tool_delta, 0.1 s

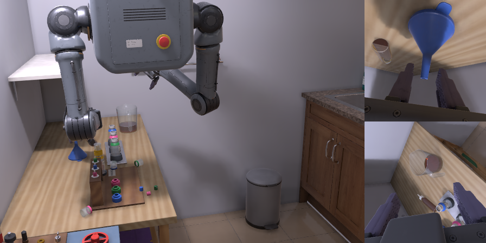R -202 379 1839, -34 70 62, 71 63 -32, 94. L -529 618 1665, -45 67 60, -80 0 -60, 40. Base. Camera 717, -1 31 95, 100 3 0

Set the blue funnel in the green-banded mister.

R500500500 L500499515500500500500
